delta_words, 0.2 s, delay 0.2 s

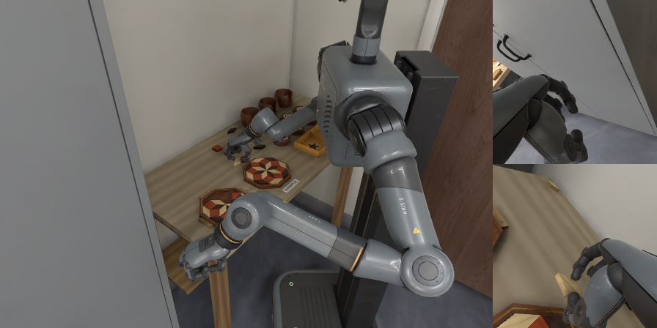R -42 815 1134, -1 100 1, -95 -1 31, 8, tips 17 28 108, 25 62 110, 6 45 64, -13 42 57. L -107 697 510, 0 100 -1, 99 1 16, 13, tips 17 -26 108, 26 -67 109, 6 -44 74, -13 -40 67. Base. Camera 868, -1 59 80, 100 1 0

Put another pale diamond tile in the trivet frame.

R left 18 near 99 ccw 7 close 8t501507497i500492496m500500500r500499500 L right 0 open 1t500500500i500500500m500500500r500500500 B500500500
